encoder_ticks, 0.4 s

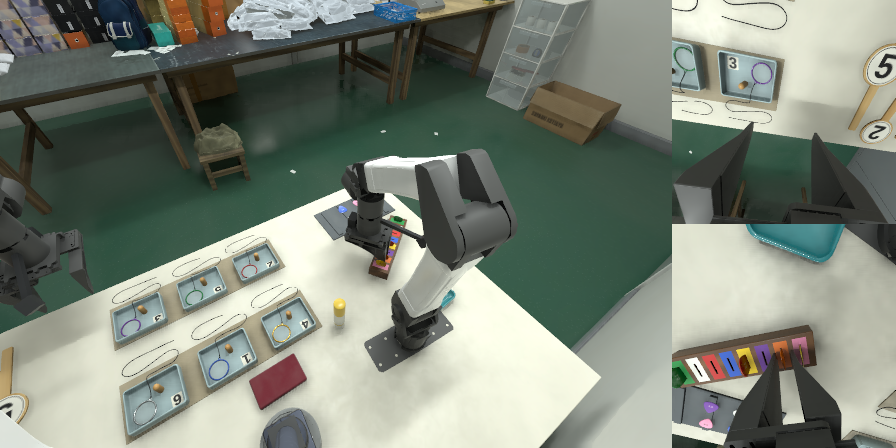R joints -5 -7 130 59 92 -44, 244 -352 42, -3 -3 -100, -63 78 0, 18. L joints 1 22 76 78 90 4, 399 292 129, 6 0 -100, -5 100 0, 75. Camera -90 -37 644, 60 -32 -74, -47 -88 0
1992,1970,3525,2717,3092,1548,18,2059,2294,2918,2941,3074,2093,75

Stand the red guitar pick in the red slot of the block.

1953,1958,3416,2808,3086,1504,18,2059,2294,2918,2941,3074,2093,75
